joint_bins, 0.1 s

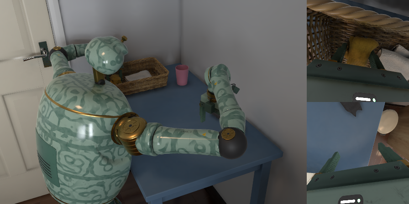R joints 127 66 -88 120 -119 130 -172, 450 -299 958, -1 0 -100, 3 -100 0, 110. L joints 124 78 -110 91 -119 103 -129, 508 509 829, 1 -1 -100, 95 -32 1, 60. Torso joints 164. Base. Camera -359 -988 1707, 52 68 -52, 78 -63 -5

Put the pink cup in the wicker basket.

128 128 128 128 128 128 128 254 131 128 129 128 126 133 126 140 128 128 128 128
